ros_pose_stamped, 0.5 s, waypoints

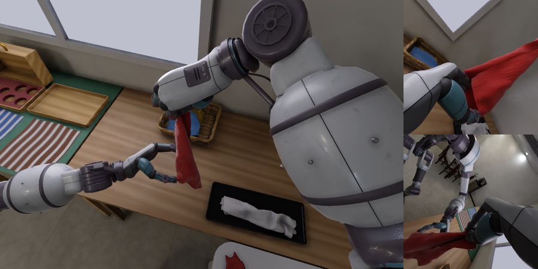R 695 -20 442, 21 38 -90, -72 68 11, 0, tips 19 47 154, 30 62 155, 6 61 155. L 683 -23 185, 15 -99 -7, -99 -15 -1, 68, tips 21 -14 153, 30 -102 154, 5 -102 155. Base. Camera 447 -190 777, 54 22 -81, 46 -89 7
right_pose: {position: {x: 0.6951, y: -0.0197, z: 0.4422}, orientation: {x: -0.373, y: 0.901, z: 0.136, w: 0.175}}
right_gripper: {position: 0.0000}
right_thumb: {thumb_x: 0.0192, thumb_y: 0.0472, thumb_z: 0.1543}
right_index: {index_x: 0.0303, index_y: 0.0622, index_z: 0.1548}
right_middle: {middle_x: 0.0060, middle_y: 0.0610, middle_z: 0.1546}
left_pose: {position: {x: 0.6829, y: -0.0227, z: 0.1852}, orientation: {x: 0.555, y: -0.477, z: 0.519, w: 0.442}}
left_gripper: {position: 0.0676}
left_thumb: {thumb_x: 0.0209, thumb_y: -0.0140, thumb_z: 0.1528}
left_index: {index_x: 0.0297, index_y: -0.1018, index_z: 0.1544}
left_middle: {middle_x: 0.0054, middle_y: -0.1022, middle_z: 0.1546}
base: {forward: 0.0000, left: 0.0000, turn_left: 0.000}

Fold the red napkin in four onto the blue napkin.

right_pose: {position: {x: 0.6949, y: -0.0196, z: 0.4424}, orientation: {x: -0.374, y: 0.901, z: 0.136, w: 0.175}}
right_gripper: {position: 0.0002}
right_thumb: {thumb_x: 0.0220, thumb_y: 0.0590, thumb_z: 0.1507}
right_index: {index_x: 0.0292, index_y: 0.0557, index_z: 0.1525}
right_middle: {middle_x: 0.0056, middle_y: 0.0580, middle_z: 0.1528}
left_pose: {position: {x: 0.6805, y: -0.0183, z: 0.2022}, orientation: {x: 0.520, y: -0.498, z: 0.504, w: 0.478}}
left_gripper: {position: 0.0677}
left_thumb: {thumb_x: 0.0211, thumb_y: -0.0145, thumb_z: 0.1528}
left_index: {index_x: 0.0297, index_y: -0.1014, index_z: 0.1544}
left_middle: {middle_x: 0.0054, middle_y: -0.1018, middle_z: 0.1546}
base: {forward: -0.0001, left: 0.0000, turn_left: 0.000}
